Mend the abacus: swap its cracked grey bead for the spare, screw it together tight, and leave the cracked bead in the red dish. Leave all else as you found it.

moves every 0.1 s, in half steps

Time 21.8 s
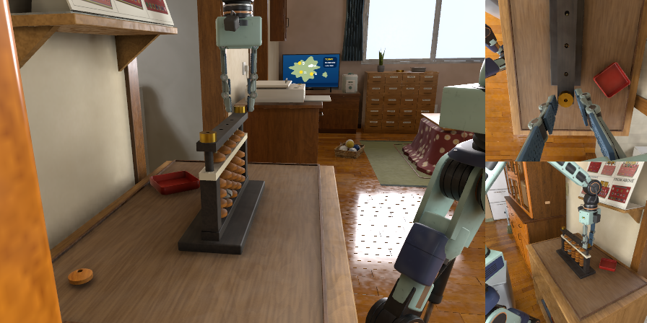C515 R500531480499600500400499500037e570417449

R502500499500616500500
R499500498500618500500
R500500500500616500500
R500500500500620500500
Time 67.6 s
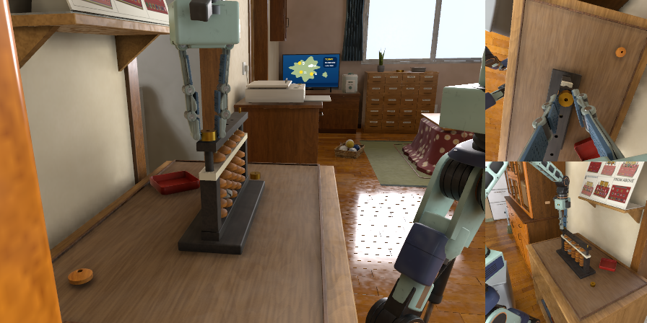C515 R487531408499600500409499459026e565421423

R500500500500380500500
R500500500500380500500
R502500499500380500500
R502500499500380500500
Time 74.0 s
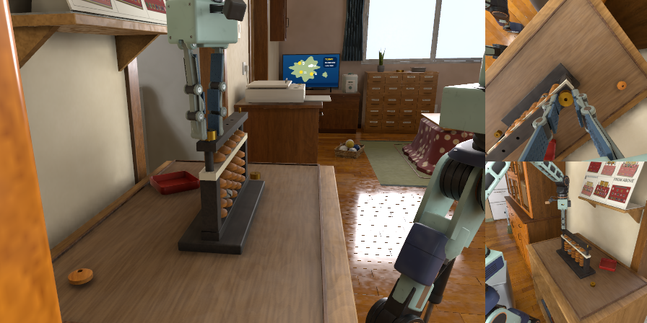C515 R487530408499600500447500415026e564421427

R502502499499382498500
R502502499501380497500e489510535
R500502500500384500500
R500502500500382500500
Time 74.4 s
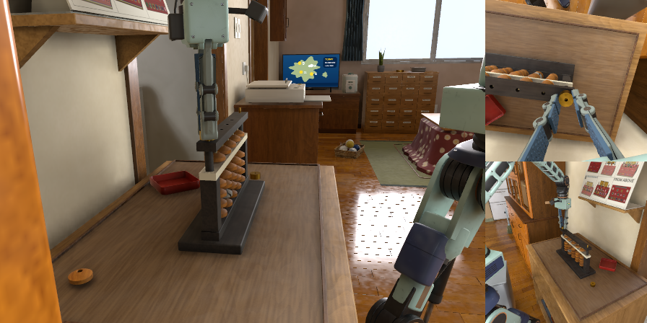C515 R487530408499600500534500406025e562423434

R502502499502380499500
R502502499500382500500
R502502499500382500500
R502502499500384500500e491514534
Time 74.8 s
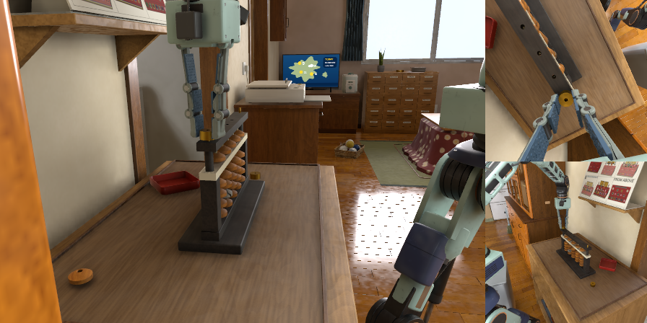C515 R487530408499600500595501468025e561424440

R502502499500384500500
R502502499500382500500
R502502499502382499500
R503502501502382499500
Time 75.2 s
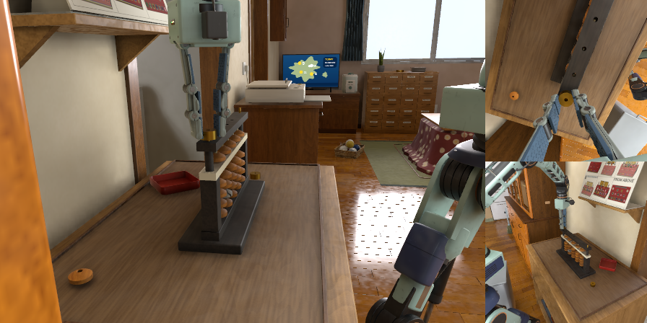C515 R488530407499600501584501554025e559428446

R501502502500380500500e490522537
R501502502499384498500
R501502502499388498500
R500498500500432500500
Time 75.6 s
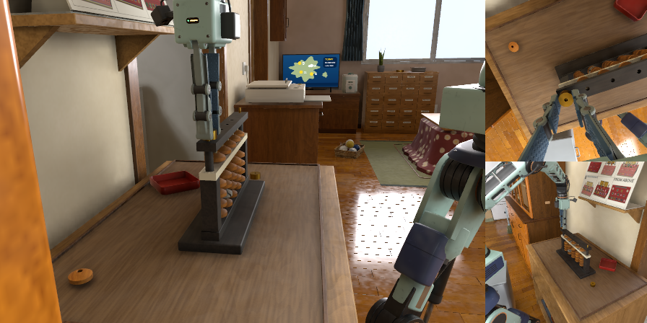C515 R488530408499600500518500598025e557432454

R500496500
R500496500
R500496500500500500500
R500498500
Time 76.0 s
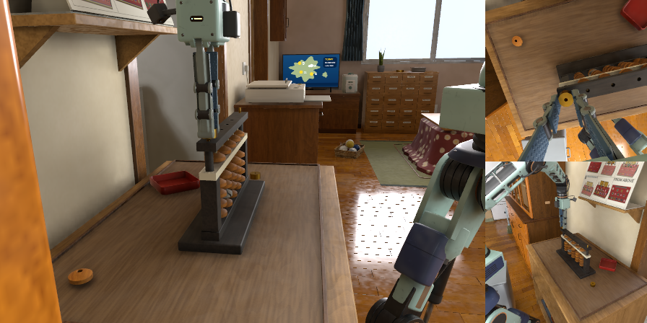C515 R488530408499600500514500599025e557432454

hold
R500496500
R500478500
R501460497500502500500
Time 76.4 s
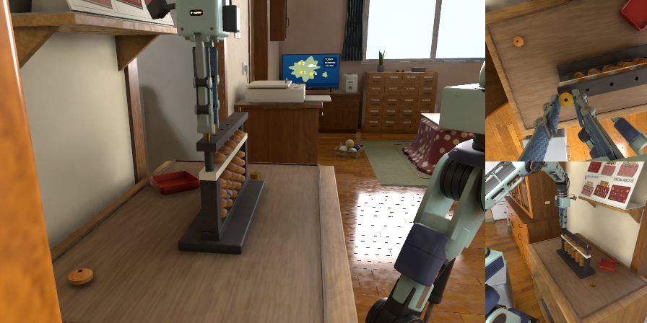C515 R488527408499600500514500599025e558431454

R509462482500518500500
R515478463500536500500
R519506450500546500500
R522534443500556500500
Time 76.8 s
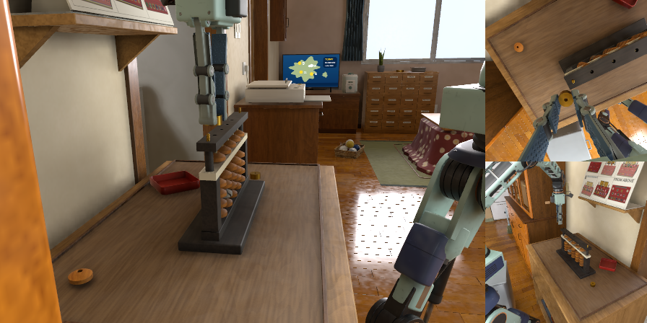C515 R491525399499600500541501591025e560428449

R522562443500564500500e484510461
R519580450500570500500
R516594458500574500500
R513598464498576501500
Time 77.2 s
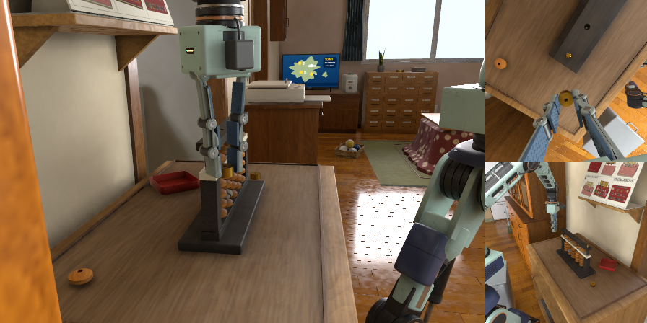C515 R495543389499600501582500558025e555431439

R509598475498574501500
R507600483498574501500
R504598487500572500500
R503590492501566502500
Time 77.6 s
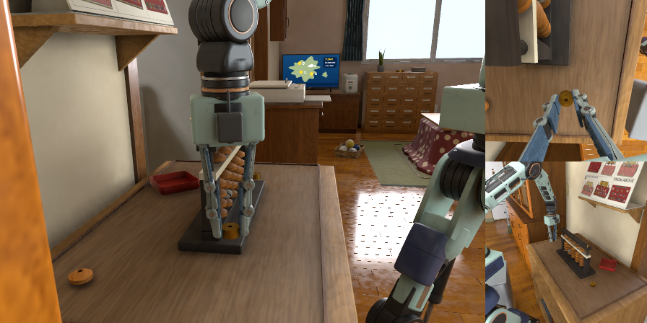C515 R496565385500600500600500506025e550439430

R500570496501552502500
R502546499498534501500
R502524499498518501500
R500506500
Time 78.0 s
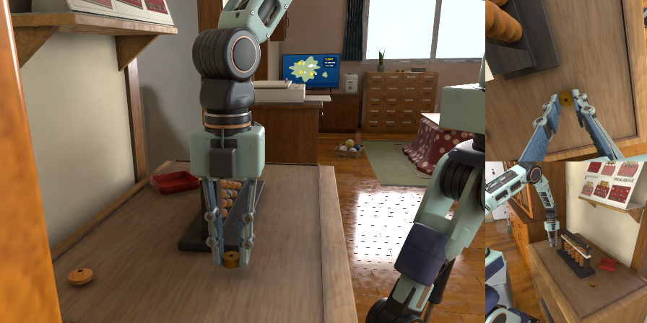C515 R496574384499600500599501484025e547445425

hold
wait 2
R500508500
R500518500
R500522500500502500500
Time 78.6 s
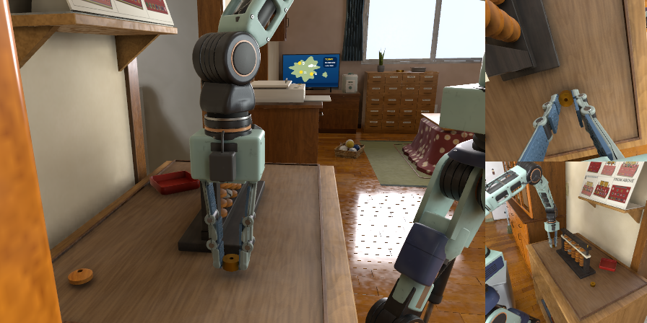C515 R496576385499600500599501484025e547446425

R500518500500502500512
R500510500
hold
hold
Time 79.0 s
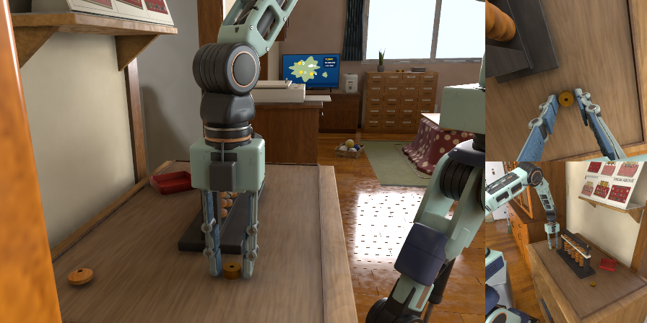C515 R496578385499600500599501483037e546448424

hold
hold
R500488500
R500474500500498500500
R500466500e508482511
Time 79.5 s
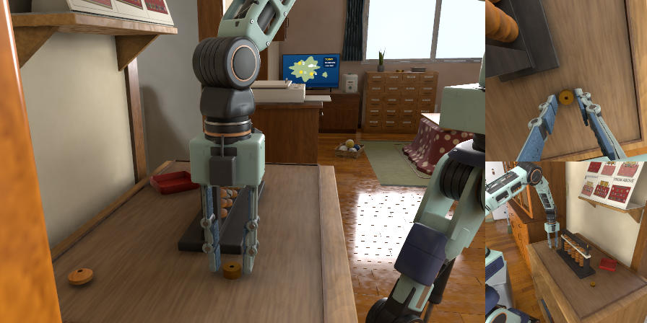C515 R496575385499600500599501484037e547446425

R504460498500500500509e511476512
R518450500
R531436499
R539422506
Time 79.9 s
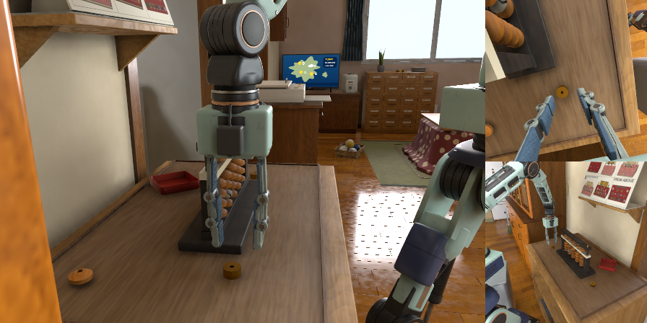C515 R500564384499600500599501484046e551437427

R541414517
R535412529
R528414542
R517420559
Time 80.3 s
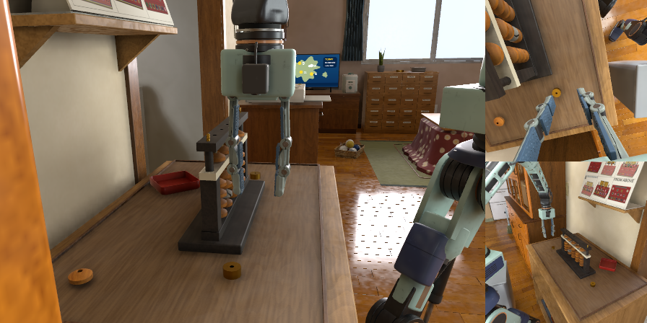C515 R508545390498600500599502484046e563422433

R507430573
R495442581
R484454585
R476464592
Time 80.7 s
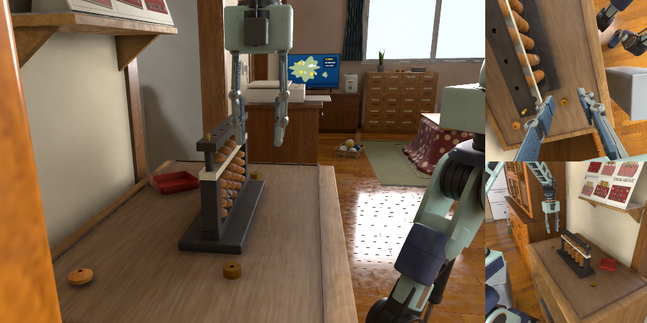C515 R507532407499600500599501484046e573414442

R470472594e511498546
R468482594e503506544
R465488593e498512539
R463492589
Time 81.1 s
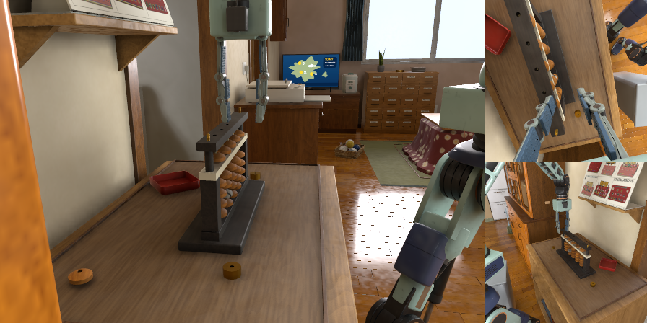C515 R501527428499600500599501484046e574415452

R462496583
R468500564
R478502543503502501500
R491500521
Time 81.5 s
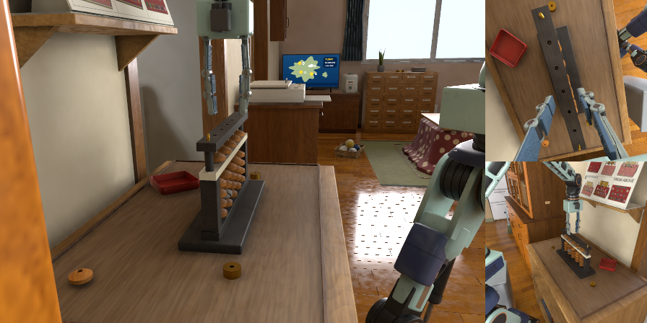C515 R494527442499600500599501483046e572418457

R497500508
hold
hold
R499518498
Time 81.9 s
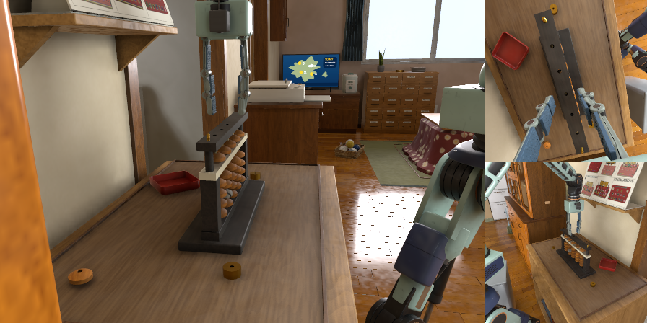C515 R494527443499600501599501483046e572418457

R499538498
R498542501
R500534500
R500518500
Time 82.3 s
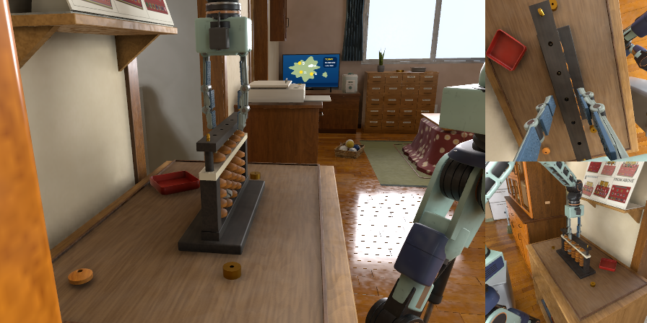C515 R494535444499600501599501483046e569421458

hold
hold
R500500500500500500478
hold
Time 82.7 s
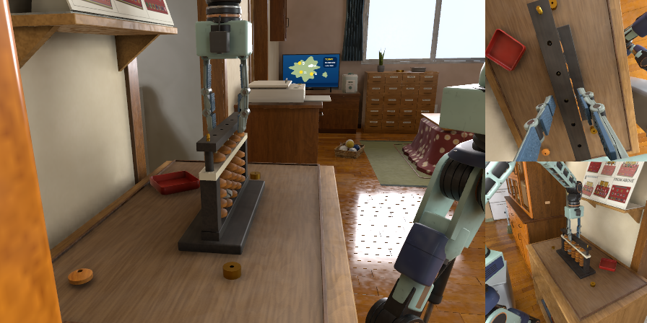C515 R494536443499600501599501483044e568421458

hold
hold
hold
hold
R500500500500500500492
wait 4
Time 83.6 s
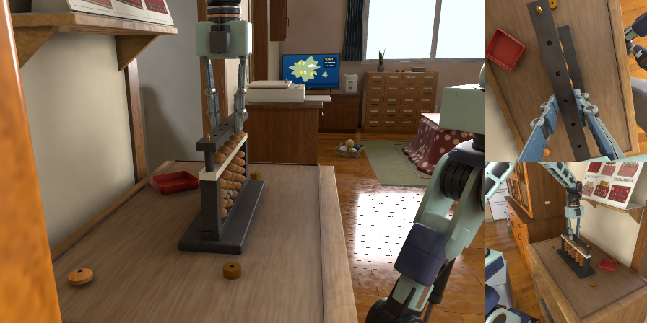C515 R494536443499600501599501483031e568421458

R500480500
R500460500
R502450499500498500500
R503450496
